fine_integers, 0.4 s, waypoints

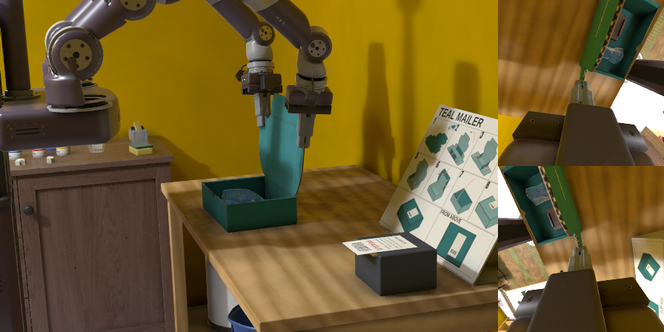R 545 -153 980, -7 23 -97, 99 -9 -10, 2. L 533 140 980, -5 -24 -97, -98 -17 10, 2. Base. Camera -13 -1885 1322, 24 95 -21, 97 -25 -4
54489,-15252,98041,-21668,-19514,-1506,203,53329,14050,98023,22475,-18618,1631,203,0,0,0

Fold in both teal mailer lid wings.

53198,-14630,98209,-25518,-15185,-1829,0,52168,13383,98264,26049,-14302,1919,0,9,17,-1
